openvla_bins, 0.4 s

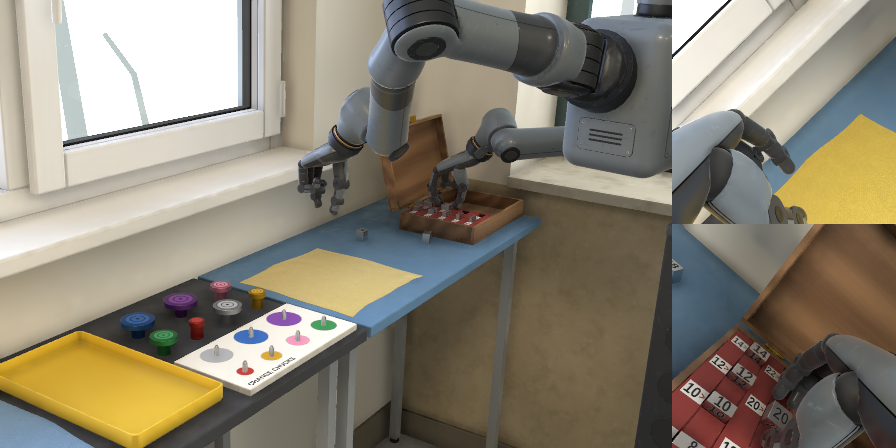R 264 -52 2047, -4 94 33, -85 -20 49, 29, tips 17 23 124, 26 69 125, 6 69 124, -13 40 66. L -22 -39 1643, -4 95 31, 74 24 -63, 19, tips 16 -22 124, 26 -71 125, 6 -44 75, -13 -40 67. Base. Camera 618, 3 -95 -30

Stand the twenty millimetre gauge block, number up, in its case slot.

124 113 118 128 128 128 80 128 130 128 128 128 128 128 127 129 128 128 128 128 128 128 128 128 128 48 128 128 128 128 128 128 128 128 128 128 128 128 128 128 128
